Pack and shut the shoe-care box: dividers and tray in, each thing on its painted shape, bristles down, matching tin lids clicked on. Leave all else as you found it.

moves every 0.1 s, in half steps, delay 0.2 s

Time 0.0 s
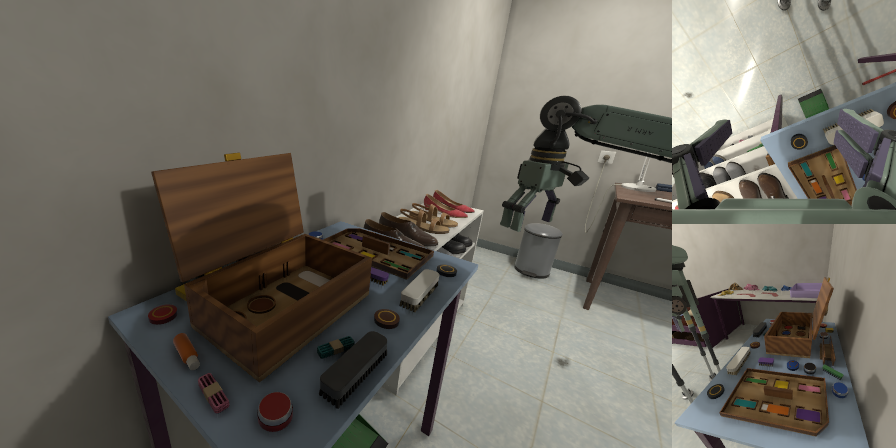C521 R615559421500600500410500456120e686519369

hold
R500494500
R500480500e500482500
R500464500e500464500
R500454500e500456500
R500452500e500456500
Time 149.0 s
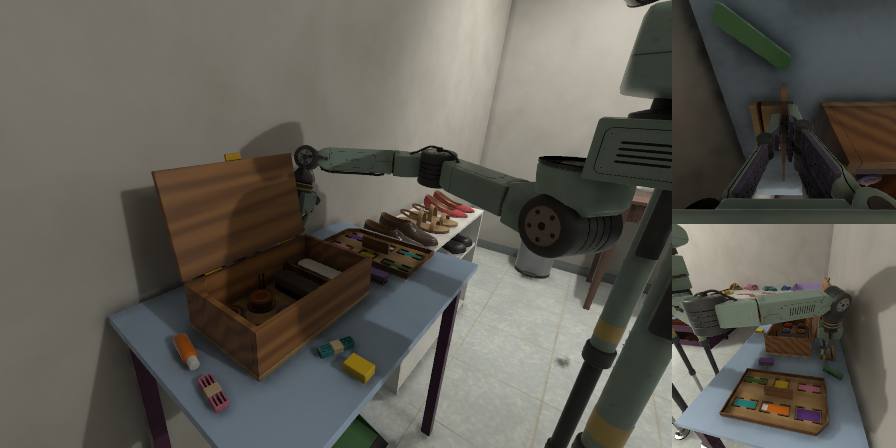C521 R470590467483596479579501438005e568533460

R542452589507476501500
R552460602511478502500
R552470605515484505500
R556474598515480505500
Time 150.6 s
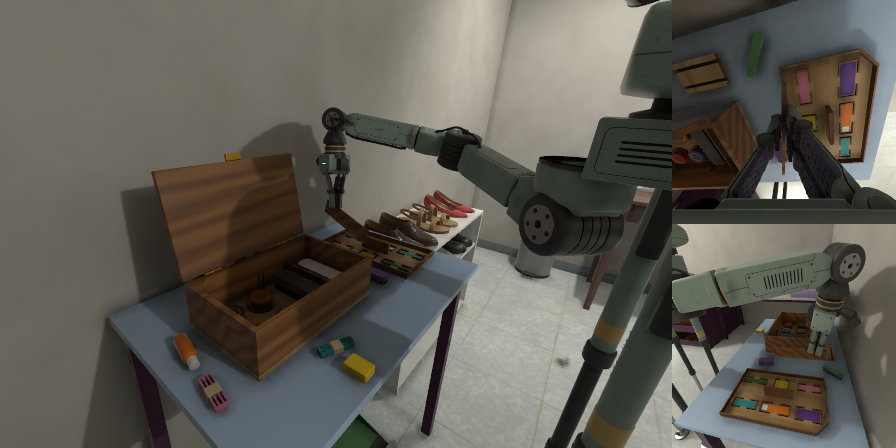C521 R501569484503599484572509569005e583523462

R520488428498412496500e511462491
R513490424500410494500e498466490
R504490425502410494500
R496492425504412493500
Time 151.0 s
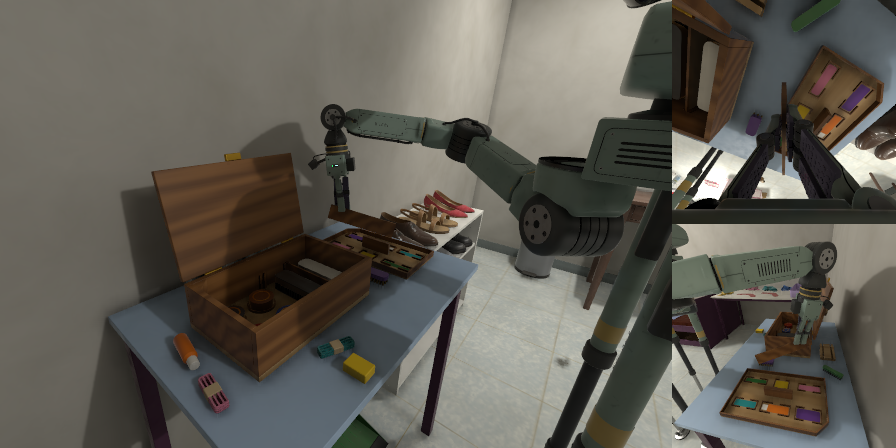C521 R507567468514599491512507599005e587516461

R490494426505412491500
R484496423507410492500
R481496421508410494500
R478498415508410497500
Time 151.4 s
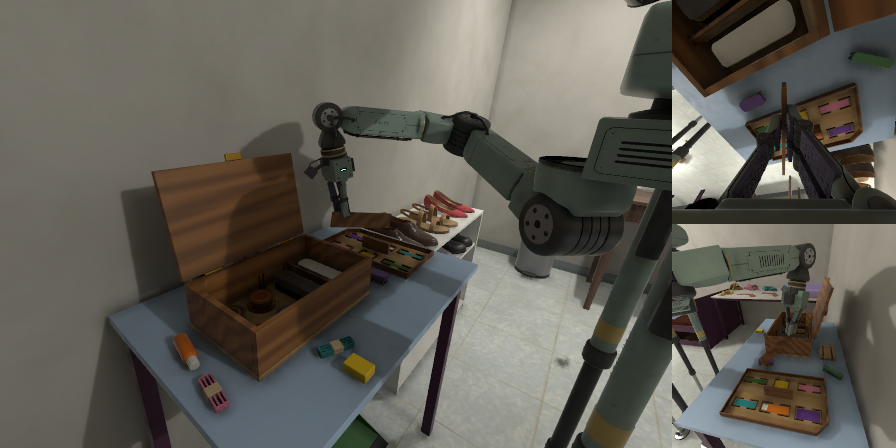C521 R507565452520598507447505585005e583513459

R473500411506410500500
R468500405503410503500
R465500396500412503500
R466500386500416503500
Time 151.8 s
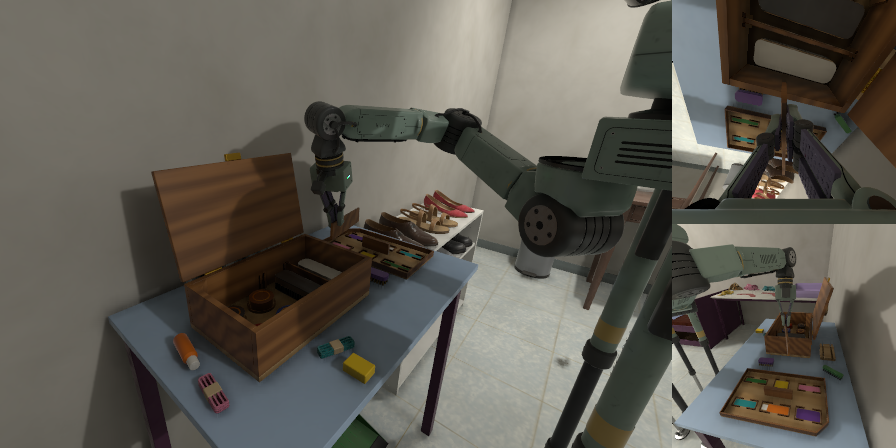C521 R501565431509596526403503524005e574511456

R465502384499422502500
R465508391499428502500
R465514409499436502500
R469518434497448500500
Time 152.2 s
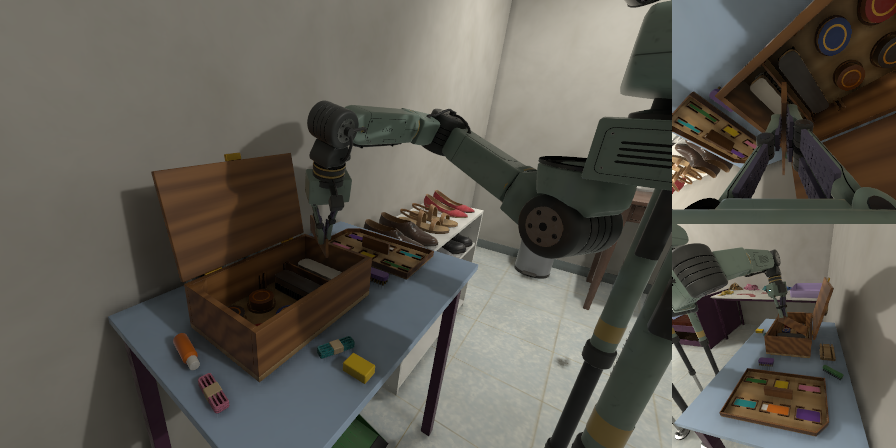C521 R493565406491596527407502462005e562513452

R477518459497466500500
R486512483499484502500
hold
R500500500
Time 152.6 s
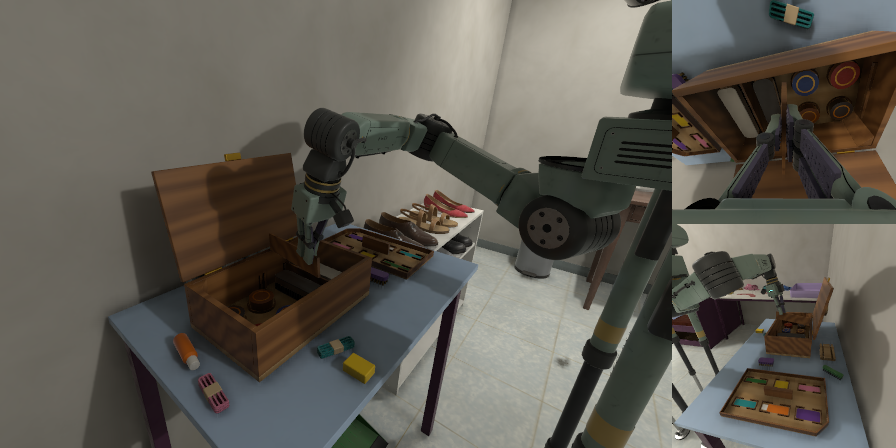C521 R488568394483596521424501435005e556515450

hold
R502502501
R502520501
R502538504499498502500e501528508
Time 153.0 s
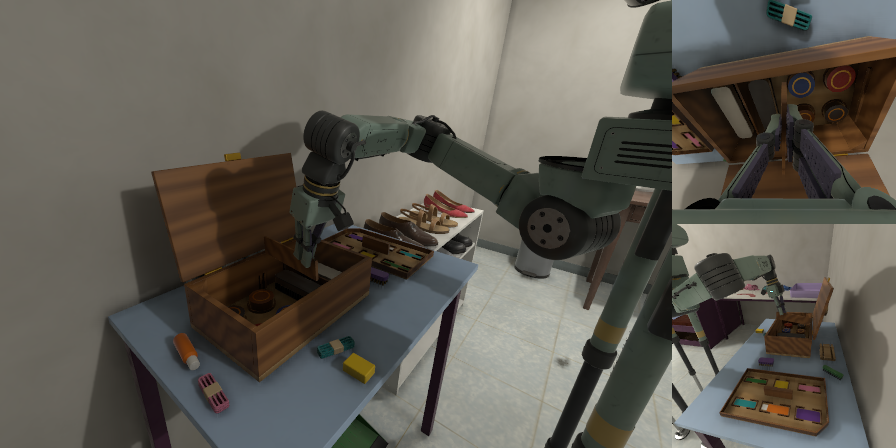C521 R487569393482596521426501433005e556516450

R505546507499488502500
R508546509500480500500
R508540509500478500500
R505534510500480500500
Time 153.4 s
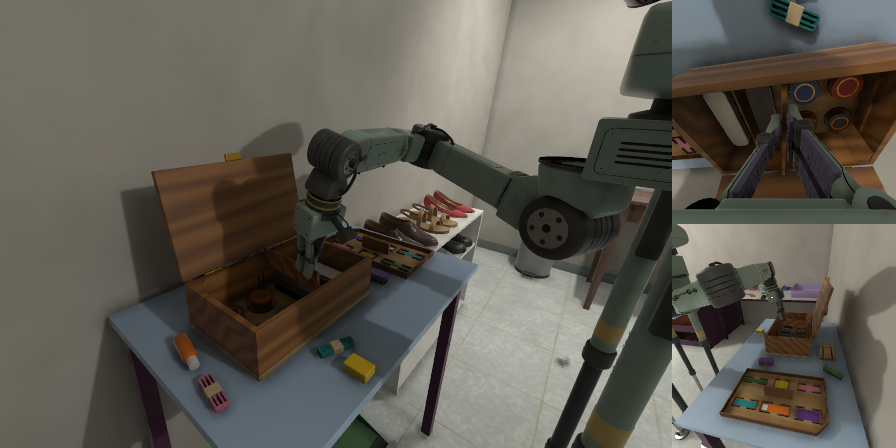C521 R488578394480596519431500427005e558522452

R502530507498488499500
R499526504498496499500
R497528503
R496530502
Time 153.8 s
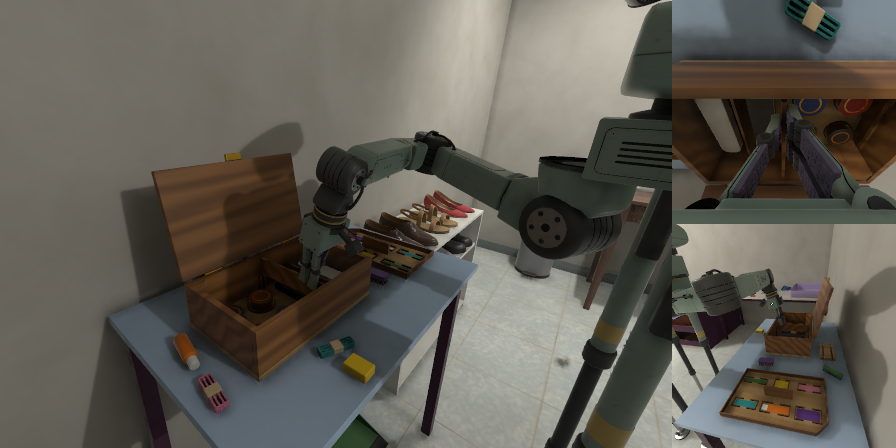C521 R489584395478596517438500421005e560526455

R497536503
R496538505
R495544506
R495552506
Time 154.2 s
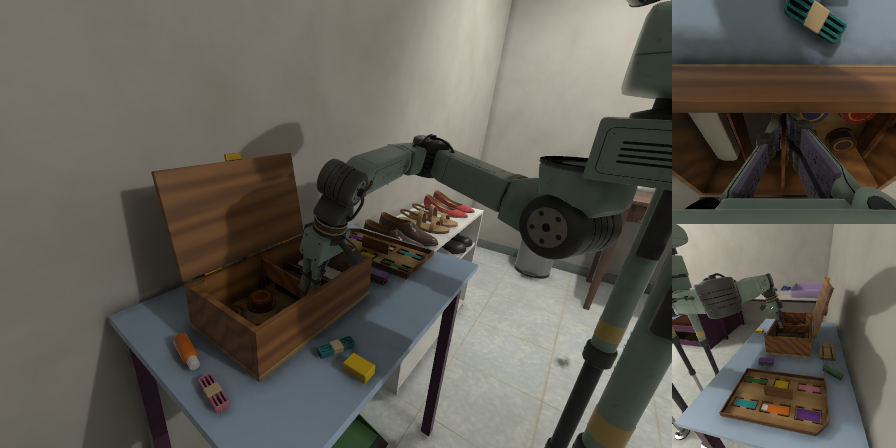C521 R490589395477596517438499421006e560528455

R496542505
hold
hold
hold
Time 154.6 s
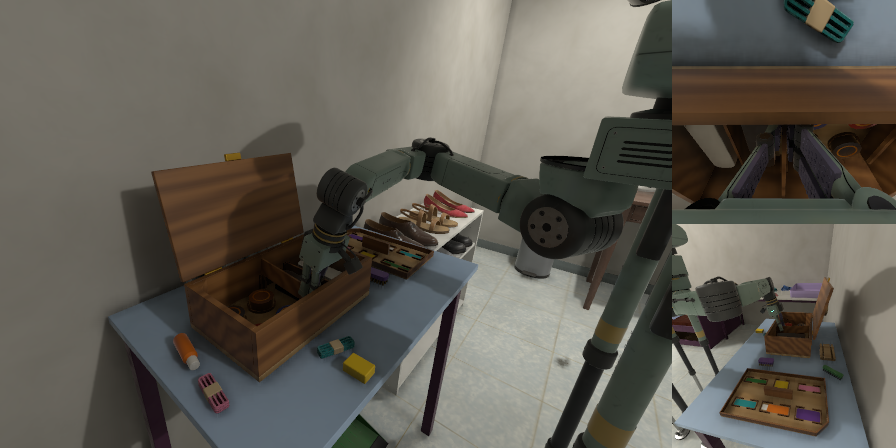C521 R489593395477596517438499421006e559529455

R497504503
R497484503
R497458503
R499436502
R503434500
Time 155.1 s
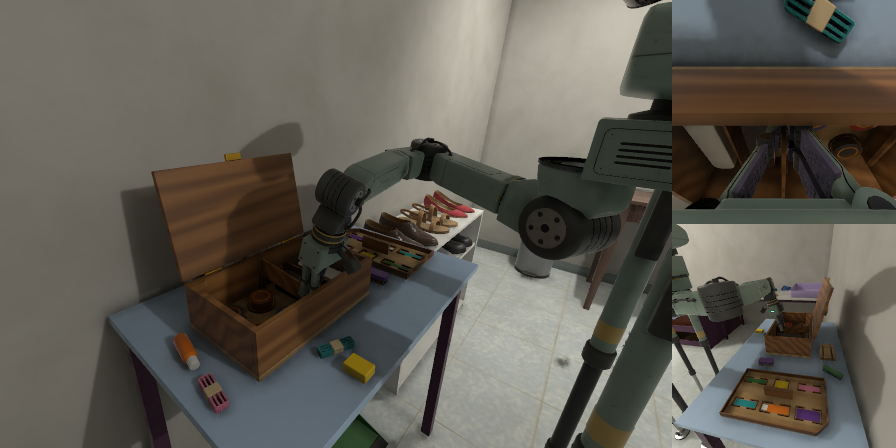C521 R489592395479596516438500421006e560528455

R501440498e503476497
R503462497e500486497
Re500490497
hold
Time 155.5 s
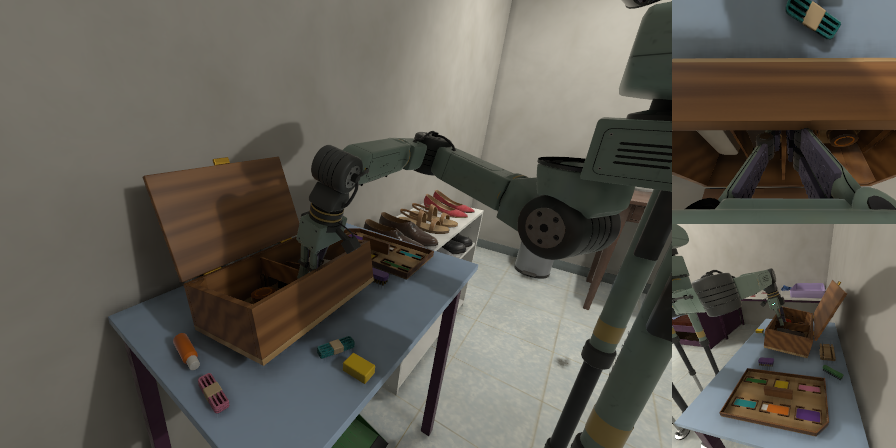C521 R489582396480597515438500421006e560525455

hold
R500490497
R500498497
R500504497
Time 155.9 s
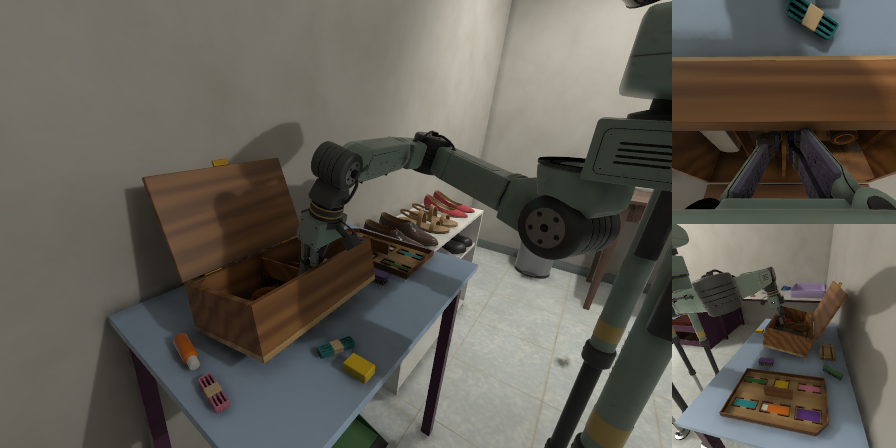C521 R489582396481597516438500422005e560525455

R498510499
R497514500
R496518502
R492518503
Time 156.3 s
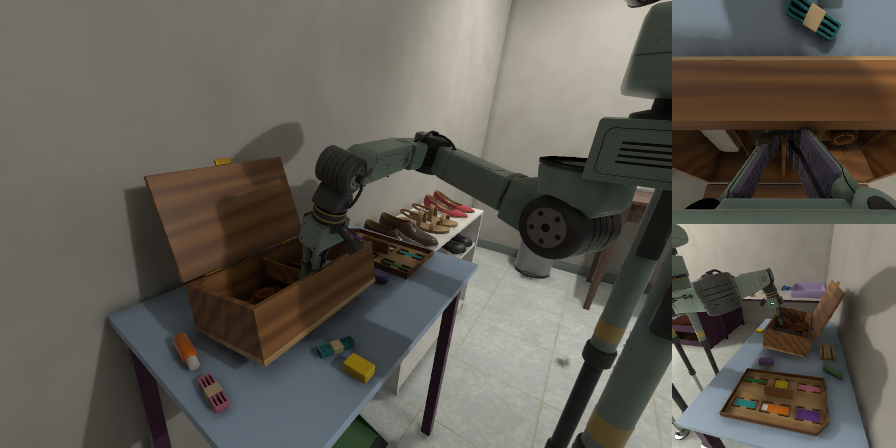C521 R490583395478596517438500421005e560525455

R490518505
R492516506
R495514506
R493510505
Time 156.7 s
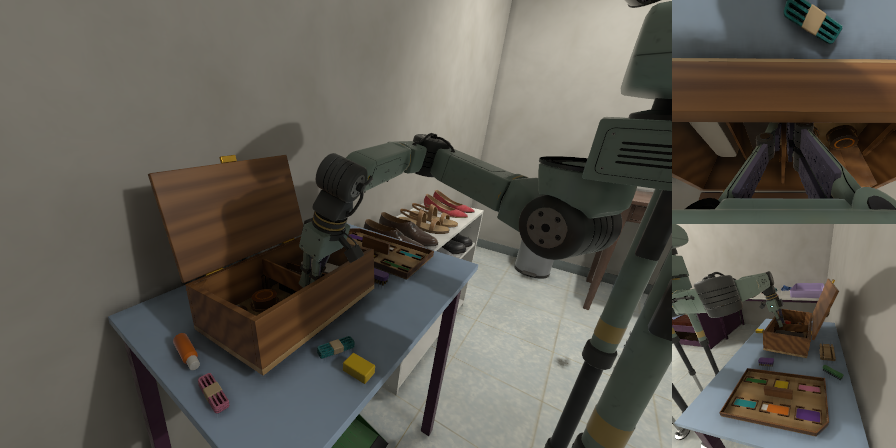C521 R490587394478596517438500421005e560527455

R495506503
R493506505
R495506506
R495506506
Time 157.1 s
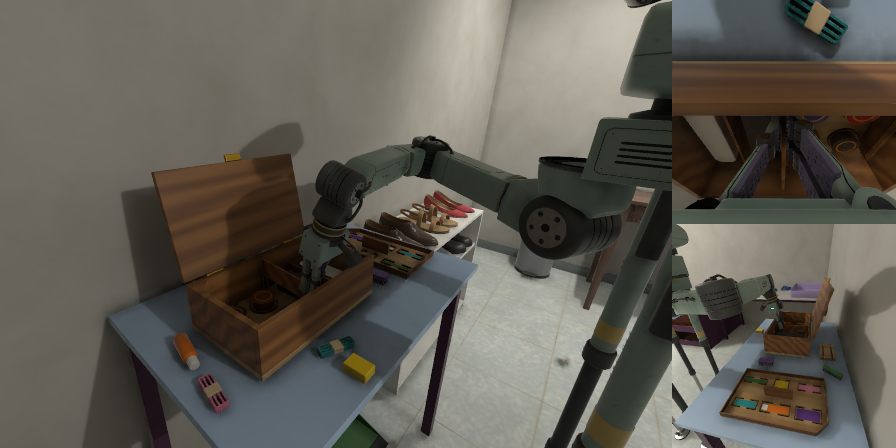C521 R490590395479596517438500421005e559528455

R495508506
hold
hold
R497504503500500500510
R500500500500500500516
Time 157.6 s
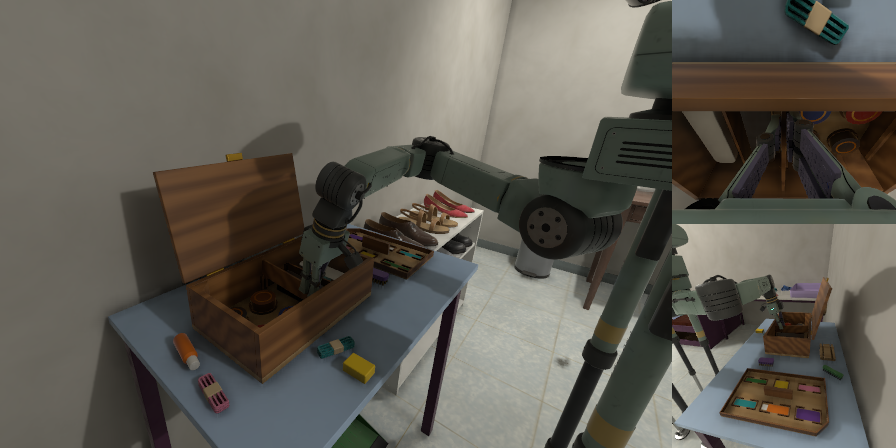C521 R490590395478596516439500421005e560528455

hold
R504500498
hold
R500500500500502500500
